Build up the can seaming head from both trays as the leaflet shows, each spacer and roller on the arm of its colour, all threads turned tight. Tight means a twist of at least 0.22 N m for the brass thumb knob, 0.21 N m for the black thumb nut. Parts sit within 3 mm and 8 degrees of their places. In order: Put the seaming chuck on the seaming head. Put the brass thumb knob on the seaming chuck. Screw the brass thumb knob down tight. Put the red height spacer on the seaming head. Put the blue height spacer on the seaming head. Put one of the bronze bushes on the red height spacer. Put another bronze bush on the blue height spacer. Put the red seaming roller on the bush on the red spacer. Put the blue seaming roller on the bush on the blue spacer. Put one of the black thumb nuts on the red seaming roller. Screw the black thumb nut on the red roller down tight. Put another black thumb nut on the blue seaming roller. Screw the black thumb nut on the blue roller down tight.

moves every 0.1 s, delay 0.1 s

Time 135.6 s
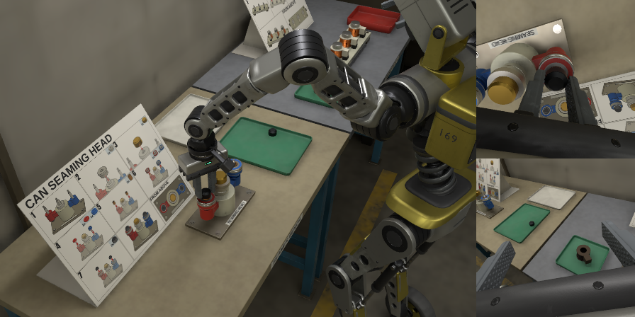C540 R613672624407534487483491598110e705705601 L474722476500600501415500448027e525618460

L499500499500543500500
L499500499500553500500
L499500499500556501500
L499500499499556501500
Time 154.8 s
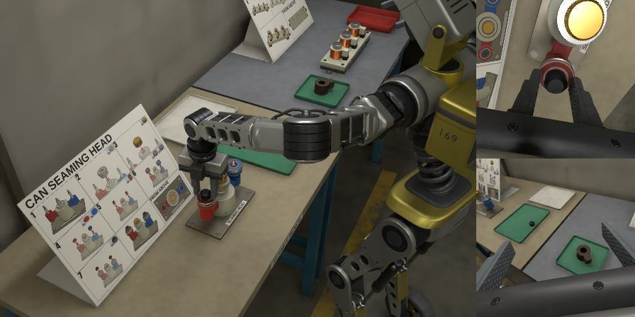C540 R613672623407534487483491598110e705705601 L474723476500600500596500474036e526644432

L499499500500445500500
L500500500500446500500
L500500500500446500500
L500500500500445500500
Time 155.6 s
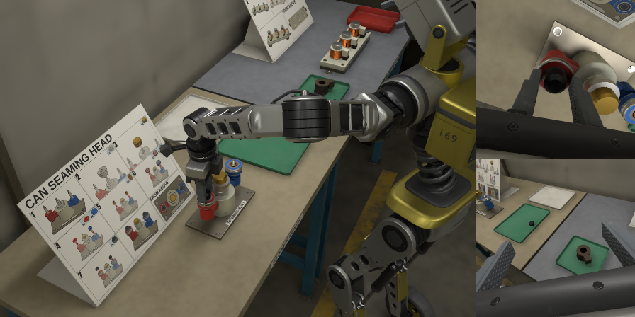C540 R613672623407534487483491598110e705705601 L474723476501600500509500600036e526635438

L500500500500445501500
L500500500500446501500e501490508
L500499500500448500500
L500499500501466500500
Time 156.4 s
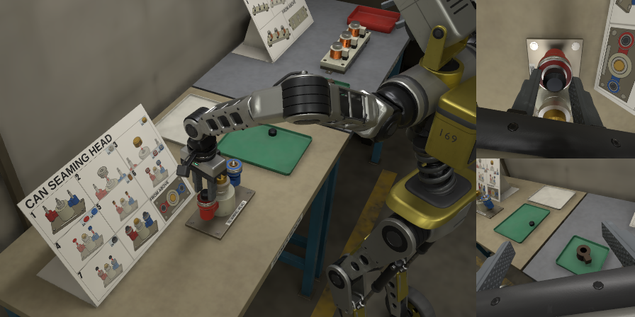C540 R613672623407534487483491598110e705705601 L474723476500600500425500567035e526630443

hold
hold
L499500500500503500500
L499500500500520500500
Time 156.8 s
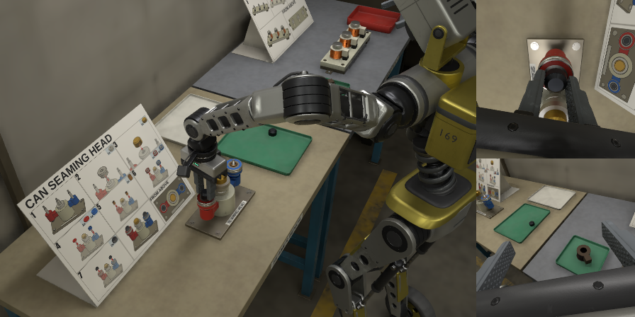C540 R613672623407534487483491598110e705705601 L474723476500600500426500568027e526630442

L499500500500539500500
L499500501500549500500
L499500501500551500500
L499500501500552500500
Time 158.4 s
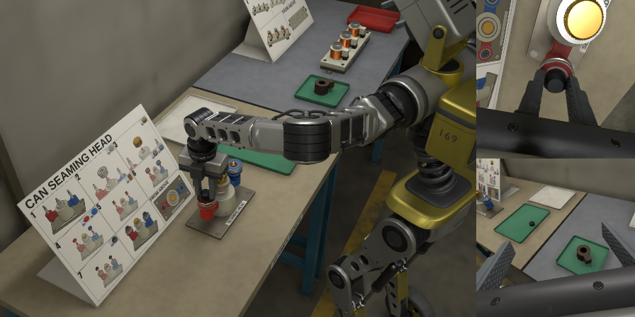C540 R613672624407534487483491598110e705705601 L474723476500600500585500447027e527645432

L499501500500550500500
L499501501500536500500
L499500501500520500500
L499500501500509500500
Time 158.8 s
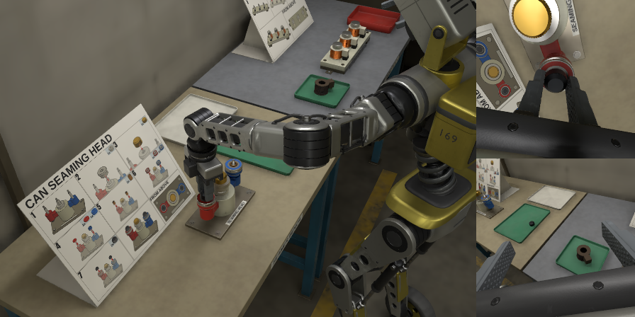C540 R613672623407534487483491598110e705706601 L474723476501600499546499411028e526647431

L500500501501505501500
hold
hold
L500500501500518500500
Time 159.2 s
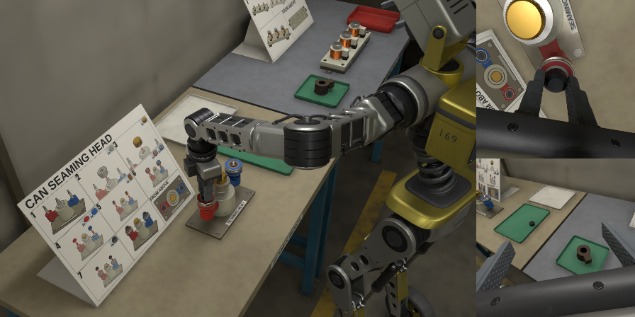C540 R613672623407534487483491598110e705706601 L474723476500600500542500409027e527646431

L500500501500534500500
L499500500500529500500
L499500501500516500500
L500500501500508500500
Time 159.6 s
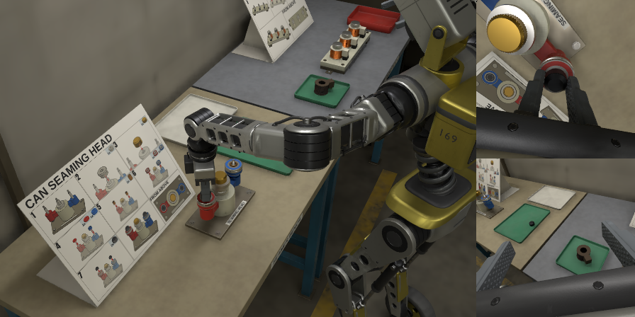C540 R613672623407534487483491598110e705706601 L474723476500600500507500400027e527647430

L500500501500505500500
hold
hold
L499500501501515500500
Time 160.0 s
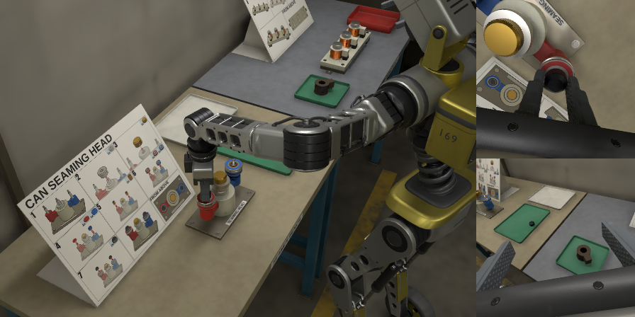C540 R613672623407534487483491598110e705705601 L474723476500600499503499400027e527648430

L500500501501529500500
L500500501500525500500
L500500501500515500500
L500500501500508500500
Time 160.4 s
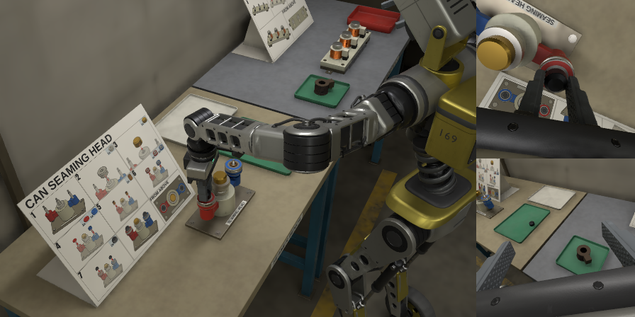C540 R613672623407534487483491598110e705705601 L474723476500600500471500404027e527648430

L500500501500504500500
hold
hold
L500500501500511500500
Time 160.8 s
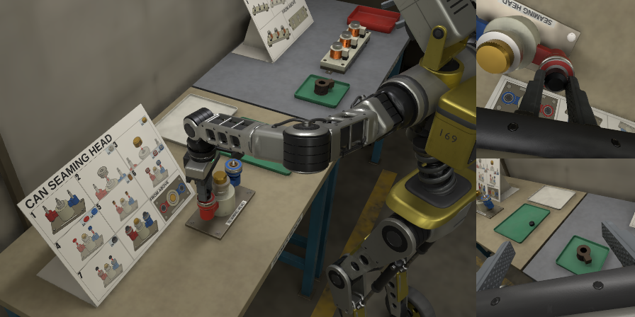C540 R613672623407534487483491598110e705705601 L474723476500600500468500405027e526648430

L500500501500519500500
L500500500501515500500
L501500500501507500500
L501500500500503500500
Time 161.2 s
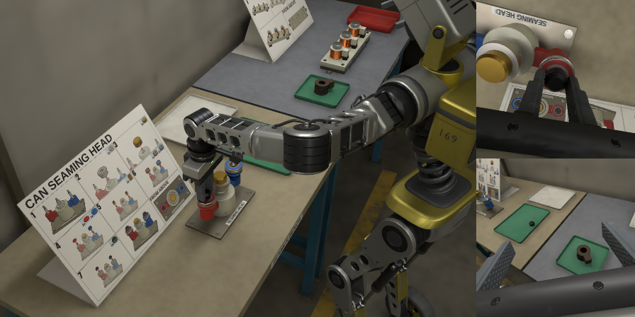C540 R613672623407534487483491598110e705706601 L474723476500600500450500413027e527649430

hold
hold
L500500500500500500510
hold
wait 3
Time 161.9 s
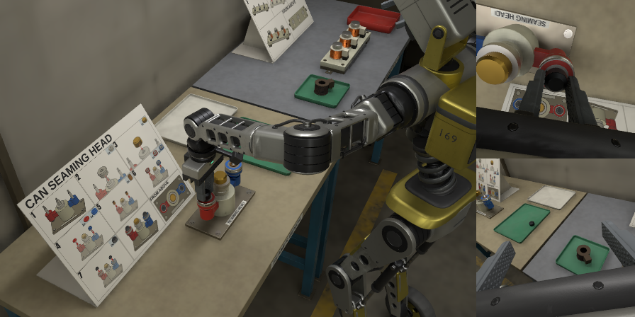C540 R613672623407534487483491598110e705705601 L474723476500600500449500414034e527649430

hold
L500499500
L500496500
L500495500500487500500
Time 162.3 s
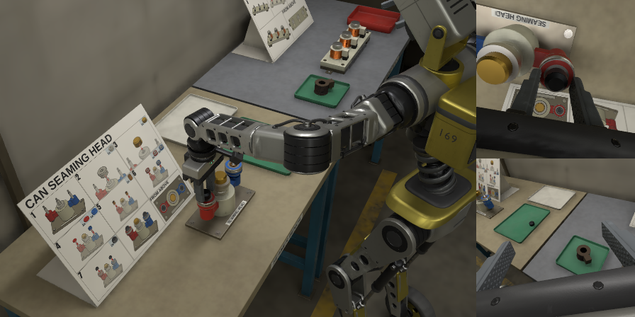C540 R613672623407534487483491598110e705706601 L474722476500600500449500414037e527648430

L500497500500465500500
L500499500500450500500
L500500500500446500500
L501495501500458500500
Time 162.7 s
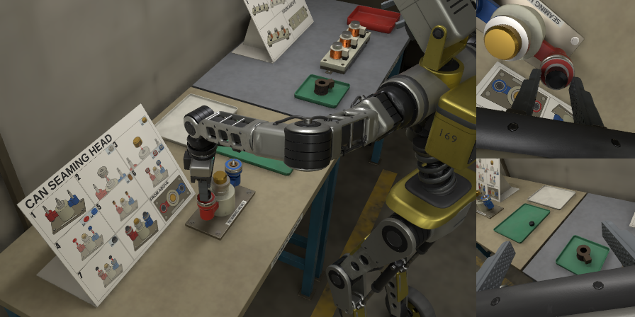C540 R613672623407534487483491598110e705706601 L474721476500600500502500400037e527647430

L502485504500479500500
L507480515500493500500e499502500
L515483532500497500500e494507502
L521489543500495500500
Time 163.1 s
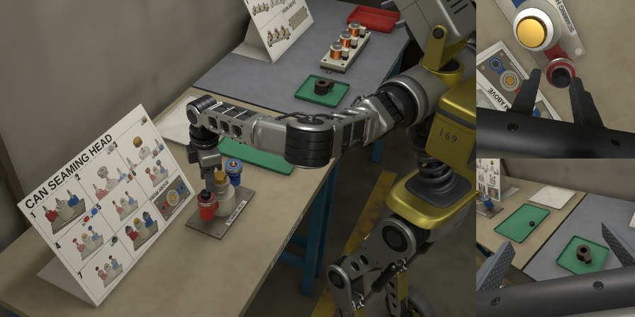C540 R613672623407534487483491598110e705705601 L478714483499600500532500405037e526647431

L523494547500492499500
L521497545500491499500
L519499540500492500500
L518500536501492500504
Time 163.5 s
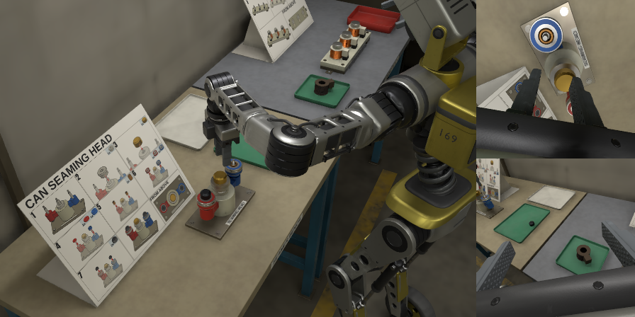C540 R613672623407534487483491598110e705705601 L487712502500600499543499410037e517658437

L518501536501491499500e475571529
L518503539500491499500e477566539
L520504544500491500500e480542546
L522506546500490500500e483521546
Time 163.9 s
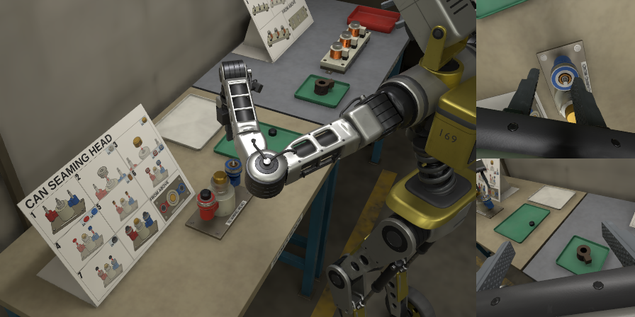C540 R613672623407534487483491598110e705705601 L495713519500600500555500417041e507683452

L523509546500490500505e486512543
L522513546500489500500e488505541
L522516545500489500503e491502539
L521518544500489500500e493499538
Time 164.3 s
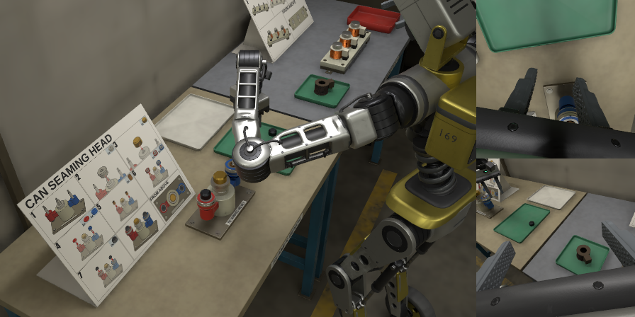C540 R613672623407534487483491598110e705705601 L505718539500600499568500427049e502686471

L521520543501490500503e495496538
L521521543501490500500e497498538
L521522543501489500500
L520522543500489500500
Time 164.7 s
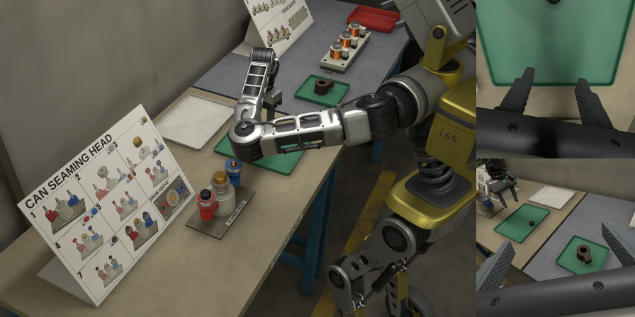C540 R613672623407534487483491598110e705706602 L514727558500600500579500439052e501687489

L519522540500490500500
L517520535501491500500
L513519526501493500500
L508517515501495500500
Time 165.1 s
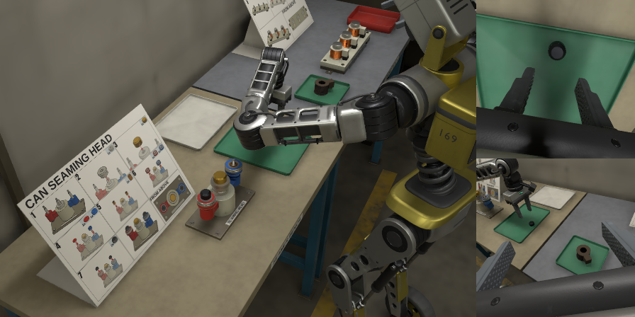C540 R613672624407534487483491598110e705706602 L522736573500600499586500450052e505692504

L504512507501497500500
L501505503
L500501501
L500500500500500500500
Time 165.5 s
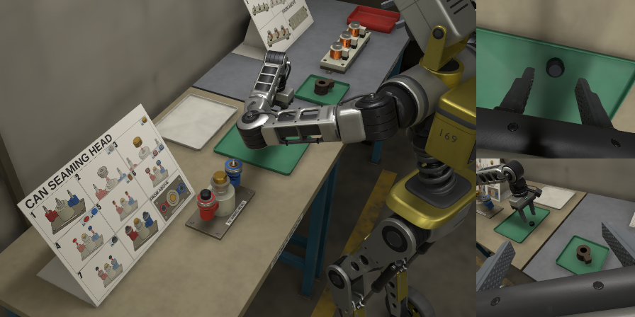C540 R613672623407534487483491598110e705706602 L523739575500600500588500452052e506693505

hold
L500505500500500500487
L500515500
L499522500
L499523499
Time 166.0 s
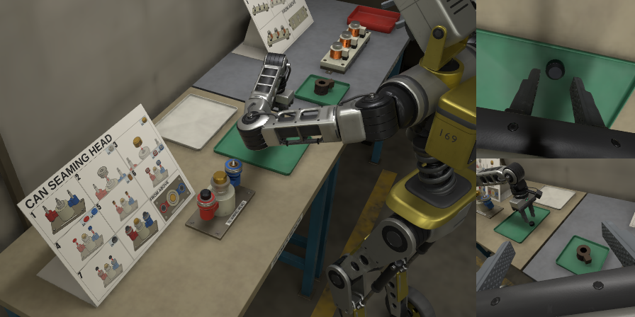C540 R613672623407534487483491598110e705706602 L523744575500600500588500452039e507695505

L500518499
L500509500
hold
hold
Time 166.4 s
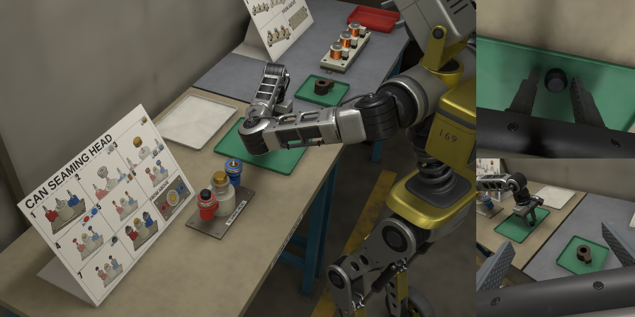C540 R613672623407534487483491598110e705706602 L522750575500600500588500452039e507697504

L500500500500500500461
hold
hold
hold
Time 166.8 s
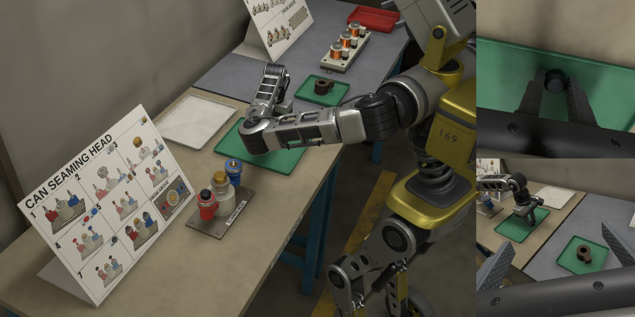C540 R613672623407534487483491598110e705706602 L522750575500600500588500452027e507697504

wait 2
L500490500
L499478498500499500500
L496467492500494500500
L493462484500488500500
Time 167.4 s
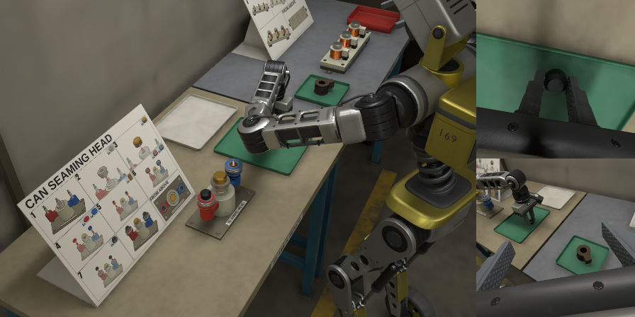C540 R613672624407534487483491598110e705706602 L522745575500600500588500453027e507696504

L488467473500484500500
L484475464499482500500
L482482460499482499500
L481485459500482499500
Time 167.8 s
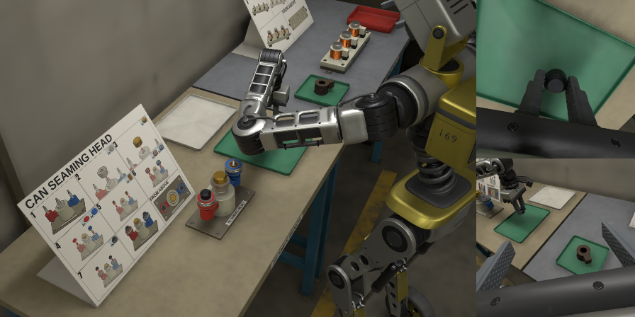C540 R613672623407534487483491598110e705706602 L516730562500600500597500477027e502689490

L481487457500482500500
L481487457499482500500
L481486458499482500500
L481486459499482500500
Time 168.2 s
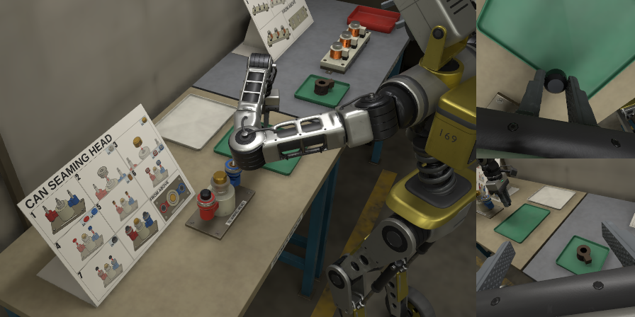C540 R613672623407534487483491598110e705706602 L508724543500600500600500504027e502684470

L481486458500482500500
L481487458500482500500
L481487458500482500500
L482487459500482500500
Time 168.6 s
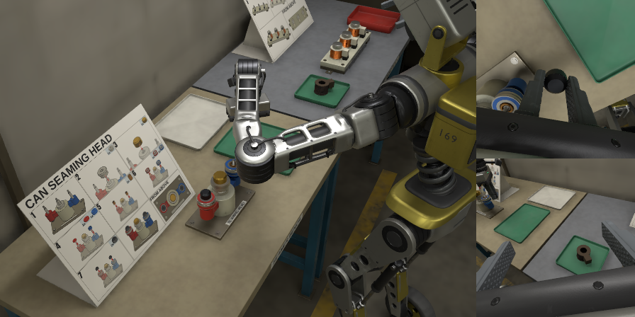C540 R613672623407534487483491598110e705706602 L500719527500600500596500528027e505678456

L483489462500483500500
L485493468499486500500
L490501478499492500500
L494507488
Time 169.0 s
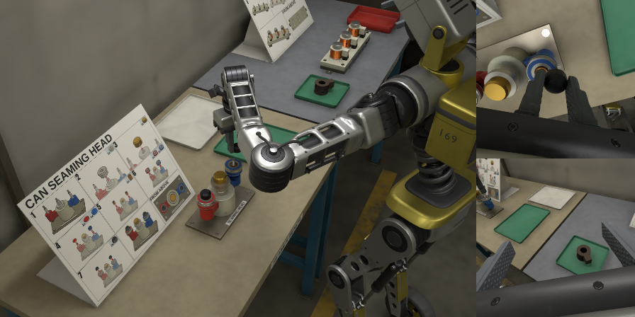C540 R613672623407534487483491598110e705706602 L492715509500600500585500552027e513669440

L498506495
hold
hold
L500500500
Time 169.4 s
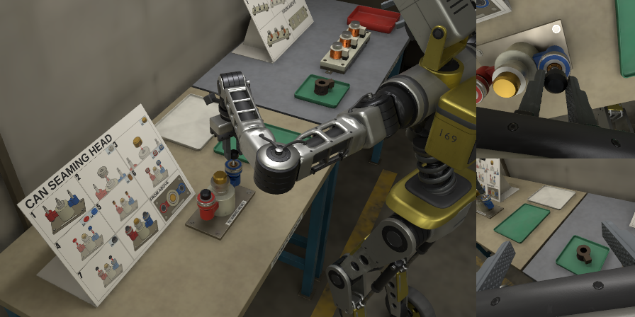C540 R613672623407534487483491598110e705706602 L492717507500600500585500552027e514668439

L500501500
L499504500
L499507499
L499508499
L500507500
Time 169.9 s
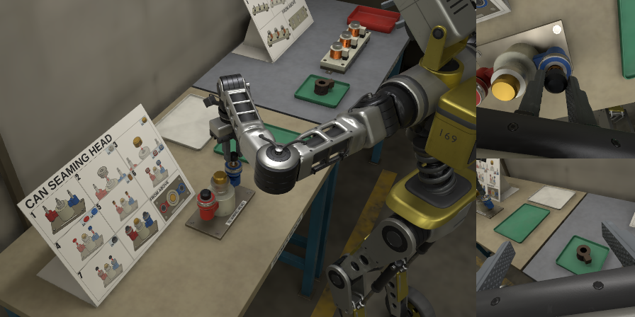C540 R613672623407534487483491598110e705706602 L491720507500600500585500552027e514668439

L500507500
L500507500
L500504500
hold
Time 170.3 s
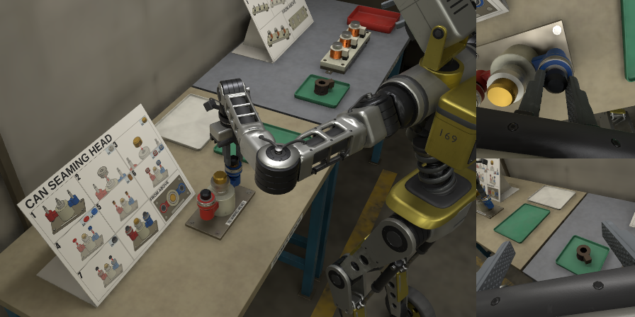C540 R613672623407534487483491598110e705706602 L491722507500600500585500552027e514668439

hold
L500502500500522500500
L500502500500544500500
L500502500500553500500
L500502500500554500500
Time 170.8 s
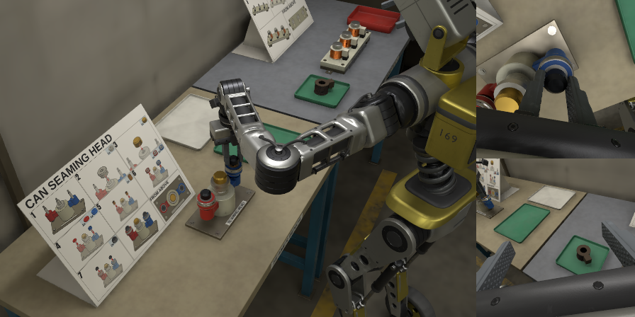C540 R613672623407534487483491598110e705706602 L491722507500600500599500514027e514668439

L500502500500554500500
L500502500500554500500
L500502500500554500500
L500502500500554500500
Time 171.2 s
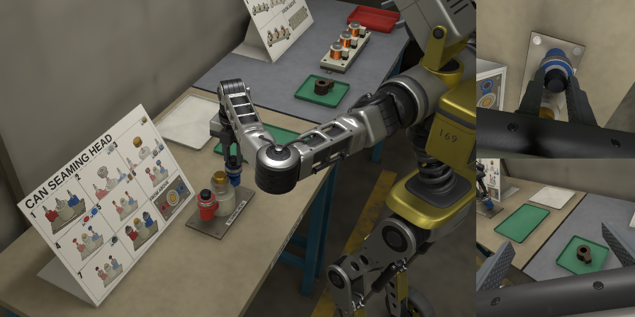C540 R613672623407534487483491598110e705706602 L491722507500600500579500438027e514668439

L500502500500554500500
L500502500500554500500
L500502500500554500500
L500502500500553500500
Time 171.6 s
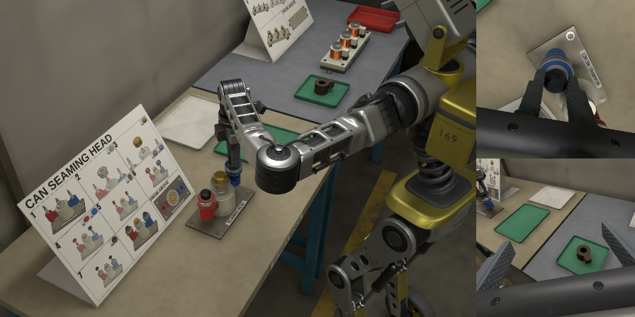C540 R613672623407534487483491598110e705706602 L491722507499600500510500401027e514668439

L500502500500553500500
L500502500500554499500
L500502500500554499500
L500502500500550500500
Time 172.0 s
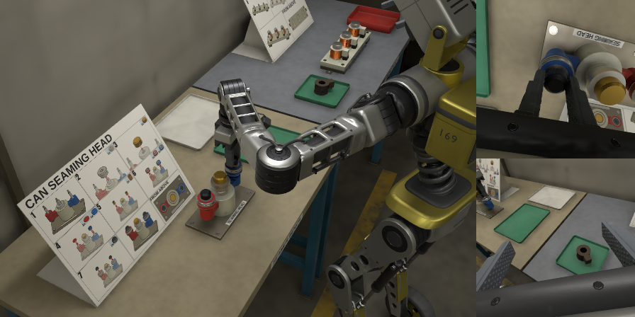C540 R613672624407534487483491598110e705706602 L491722507500600500436500423027e514668439

L500502499500532500500
L500502499500512500500
hold
hold
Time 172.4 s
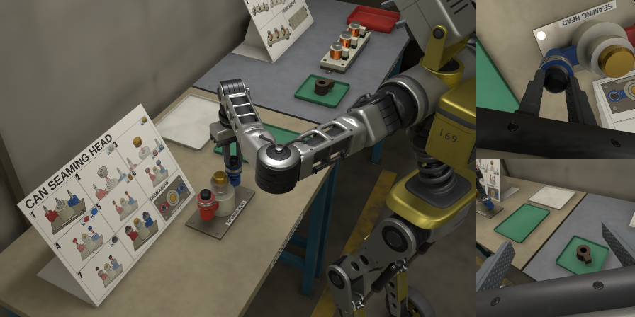C540 R613672624407534487483491598110e705706602 L491722507500600500412500452027e514668439

L500502499500500500510
L500502499500500500509
L500501500
hold
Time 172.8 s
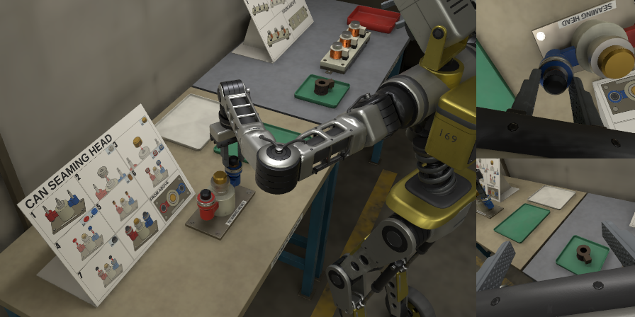C540 R613672623407534487483491598110e705706602 L491722507500600500412500452036e514668438

L500500500500488500500
L500500500500466500500
L500500500500451500500
L500500500500446499500
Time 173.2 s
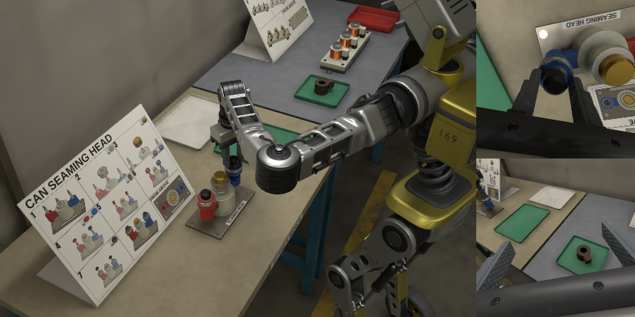C540 R613672623407534487483491598110e705706602 L491722507499600500433500426036e514668438

L500500500500445499500
L500500500500445500500
L500500500500445500500
L500499500500445500500
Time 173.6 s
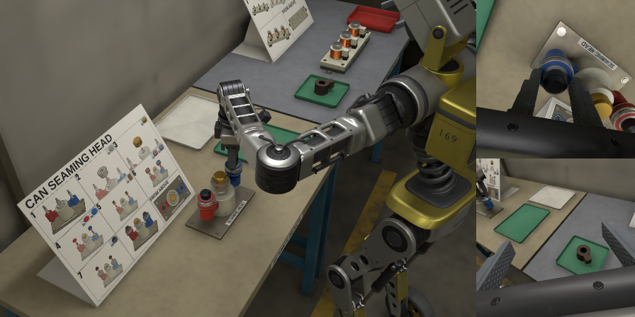C540 R613672623407534487483491598110e705706602 L491722507500600500508500400036e514668439

L500499500500445500500
L500500500500445500500
L500500500500445500500
L500500500500445500500
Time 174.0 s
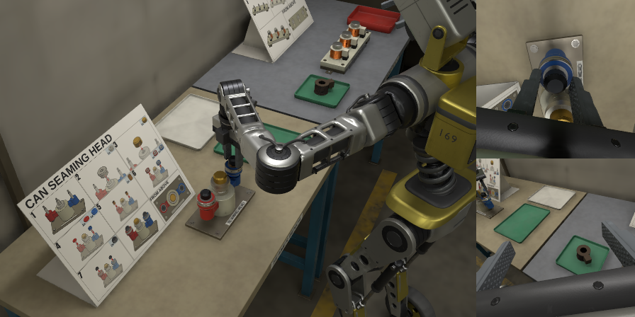C540 R613672623407534487483491598110e705706602 L491722507500600500579500439036e514668439

L500500500500445500500
L500500500500445500500
L500500500500445499500
L500500500500445499500
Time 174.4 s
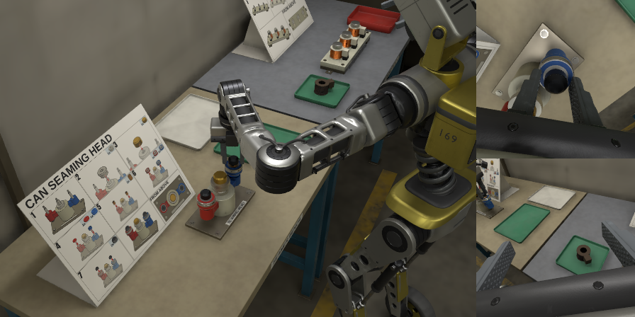C540 R613672623407534487483491598110e705706602 L491722507500600500599500517036e514668439

L500500500500445500500
L500500500499445500500
L500500500499445500500
L500500501500446500500
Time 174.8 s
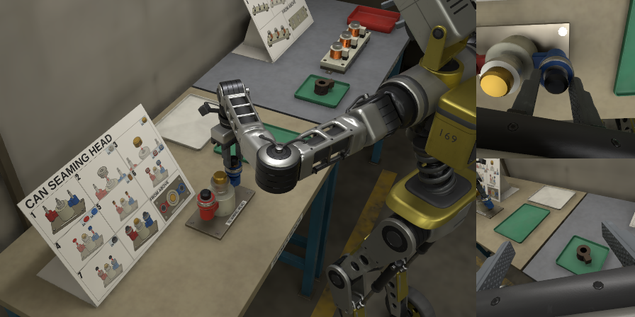C540 R613672623407534487483491598110e705706602 L491722507500600500554500584036e514668439

L500500501500446500500
L500500500500445500500
L500500500500445500500
L500500500500445500500
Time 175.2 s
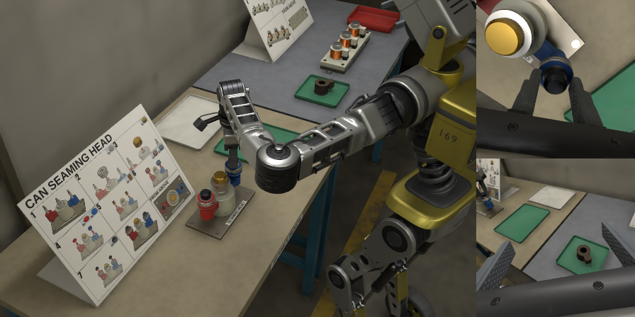C540 R613672623407534487483491598110e705706602 L491722507500600500475500597036e514668439

L500500500500445500500
L500500499499445500500
L500499499500445499500
L500500500500445499500
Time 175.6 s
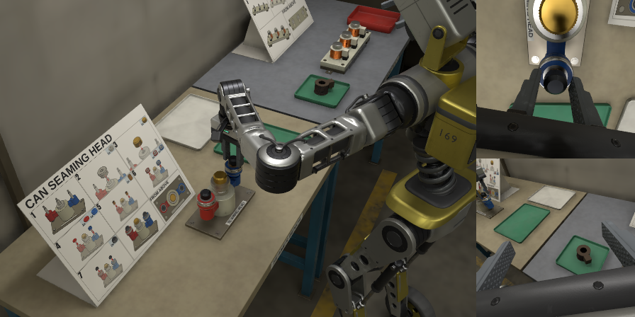C540 R613672623407534487483491598110e705706602 L491722507500600500412500547036e515667438

L500500500500457500500
L500500500500479500500
hold
hold
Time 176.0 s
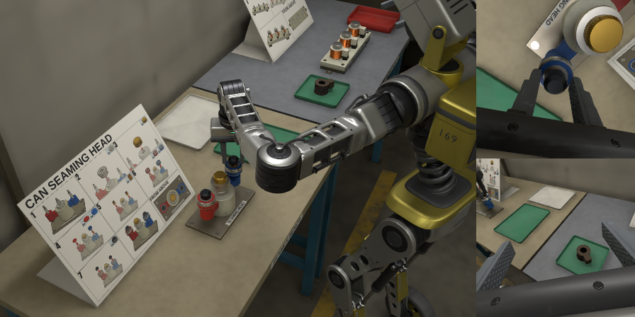C540 R613672623407534487483491598110e705706602 L491722507500600501400500499036e515667438

L500500500500501500464
hold
hold
hold
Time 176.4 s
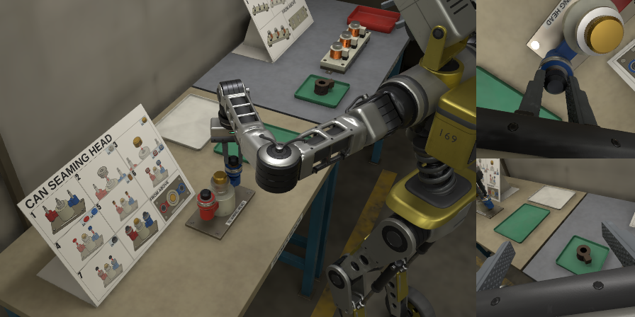C540 R613672623407534487483491598110e705706602 L491722507500600501400500500027e515667438

L500500500500512500500
L500500500500534500500
L500500500500550500500
L500500500500554500500
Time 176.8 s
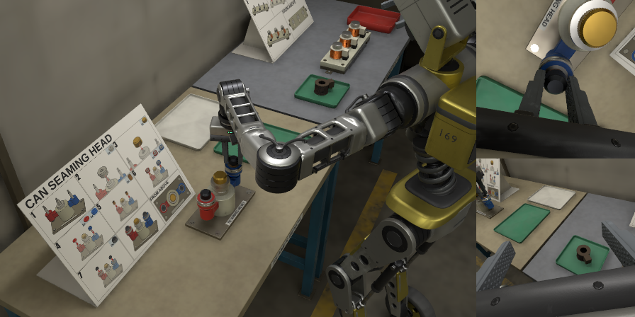C540 R613672623407534487483491598110e705706602 L491722507500600500405500533027e514667439

L500500500500555501500
L500500500500555501500
L500500500500555500500
L500500500501555500500
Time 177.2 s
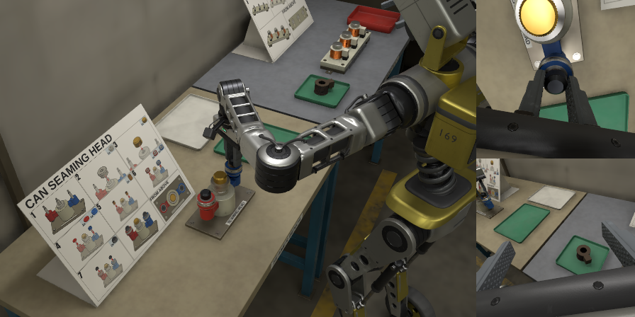C540 R613672624407534487483491598110e705706602 L491722507500600500460500592027e514668439

L500500500501555500500
L500500500500555500500
L500500500500555500500
L500500500500555500500
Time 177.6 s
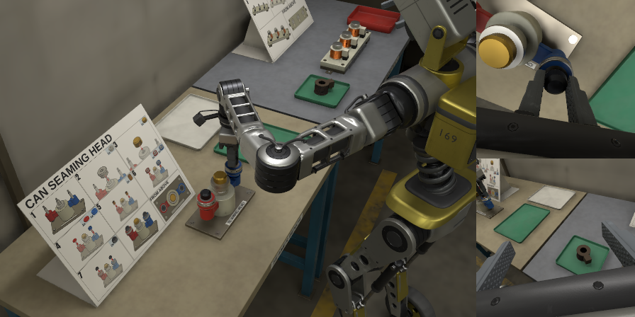C540 R613672624407534487483491598110e705706602 L491722507500600500540500592027e514668439

L500500499500555500500
L500500499501555500500
L500500499500555500500
L500500499500555500500
